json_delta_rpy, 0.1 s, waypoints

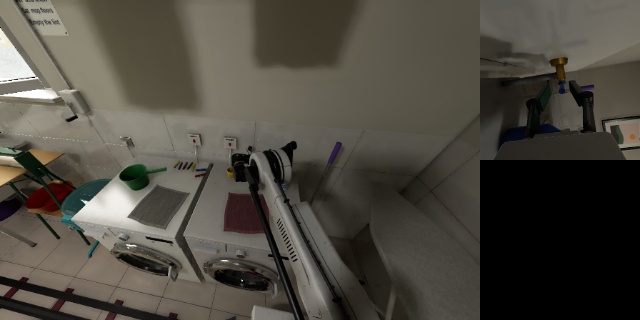R 879 119 1016, 38 -93 1, 0 1 100, 40. Base. Head 9 40. Camera 64 214 1643, 75 13 -64, 16 -99 0

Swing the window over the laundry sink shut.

{"arm": {"position": {"x": 0.0, "y": 0.2, "z": 1.6}, "rotation": {"roll": 1.0, "pitch": 0.5, "yaw": 0.0}, "grip": 0.32}}
